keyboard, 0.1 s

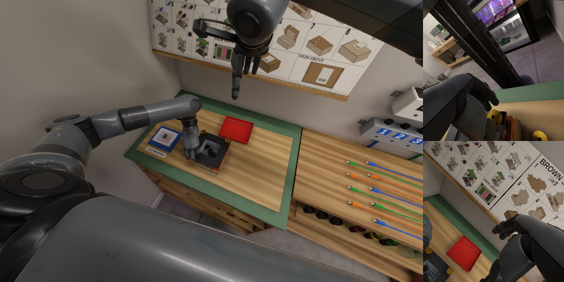R 77 260 378, 0 100 0, 27 0 96, 96, tips 17 -13 122, 29 106 123, 6 107 125, -18 107 121. L -97 611 351, -1 100 -1, -15 1 99, 35, tips 17 -21 123, 26 -72 124, 6 -73 124, -13 -40 67. Base. Head 16 56. Camera 714, 0 83 56, 100 0 0

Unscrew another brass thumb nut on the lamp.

L> x12 thumb 0 -4 0 index 0 4 0 middle 0 4 0
